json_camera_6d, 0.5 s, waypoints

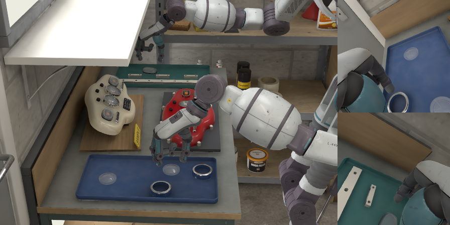R -84 -246 2217, 1 88 47, -97 -10 22, 46, tips 22 13 153, 22 103 155, 9 54 93. L 7 137 1475, 2 88 47, 96 -15 24, 33, tips 21 -21 153, 22 -94 155, 8 -54 93. Base. Camera 925, -1 -88 -48
{"right": {"position": [-0.084, -0.246, 2.217], "rotation": [-0.243, 0.457, -0.856, -0.970, -0.103, 0.220], "gripper": 0.046, "thumb": [0.022, 0.013, 0.153], "index": [0.022, 0.103, 0.155], "middle": [0.009, 0.054, 0.093]}, "left": {"position": [0.007, 0.137, 1.475], "rotation": [-0.282, -0.446, 0.849, 0.959, -0.146, 0.241], "gripper": 0.033, "thumb": [0.021, -0.021, 0.153], "index": [0.022, -0.094, 0.155], "middle": [0.008, -0.054, 0.093]}, "base": [0.000, 0.000, 0.000]}

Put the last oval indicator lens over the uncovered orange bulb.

{"right": {"position": [-0.088, -0.222, 2.251], "rotation": [-0.340, 0.456, -0.822, -0.940, -0.154, 0.303], "gripper": 0.046, "thumb": [0.021, 0.013, 0.153], "index": [0.022, 0.103, 0.155], "middle": [0.009, 0.054, 0.093]}, "left": {"position": [0.006, 0.137, 1.474], "rotation": [-0.282, -0.446, 0.850, 0.959, -0.146, 0.241], "gripper": 0.033, "thumb": [0.021, -0.021, 0.153], "index": [0.022, -0.094, 0.154], "middle": [0.008, -0.055, 0.093]}, "base": [0.000, 0.000, 0.000]}
